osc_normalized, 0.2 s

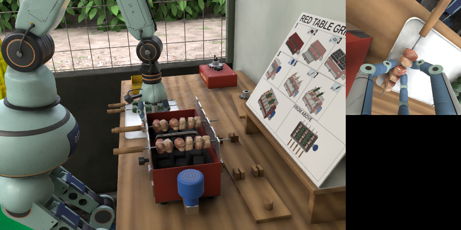R 323 -49 26, -1 0 -100, 0 100 0, 32, tips 0 -27 147, 19 12 145, -19 12 146. Base. Camera 279 -1024 507, 10 90 -42, 99 -13 -5

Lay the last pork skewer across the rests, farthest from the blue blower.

[0.005, -0.025, 0.173, 0.000, 0.000, 0.000, 0.75, 0.000, 0.000, 0.000, 0.007, 0.001, 0.006, 0.008, -0.007, -0.003, 0.000, 0.000, 0.000]
